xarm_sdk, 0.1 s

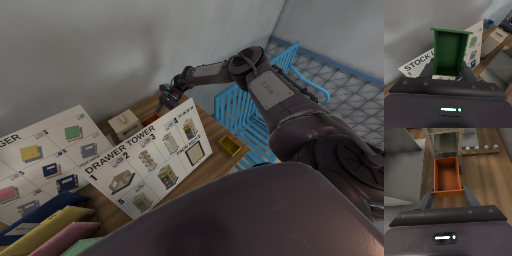R 591 -101 76, -20 74 -64, 97 26 0, 67. L 481 444 328, 67 -42 -61, -52 -85 0, 57. Base. Camera 119 -32 651, 49 -27 -83, -47 -88 0
right.set_servo_cartesian([591.3, -100.5, 76.0, -179.9, -50.0, 104.7])
right.set_gripper_position(517)
left.set_servo_cartesian([481.1, 443.8, 327.8, 179.8, -52.2, -31.5])
left.set_gripper_position(444)
base.move(0.0, 0.0, 0.0)

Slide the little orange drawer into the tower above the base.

right.set_servo_cartesian([593.7, -98.0, 77.0, -179.7, -50.7, 105.1])
right.set_gripper_position(443)
left.set_servo_cartesian([481.0, 443.8, 327.9, 179.8, -52.1, -31.5])
left.set_gripper_position(371)
base.move(-0.2, -0.2, 0.0)
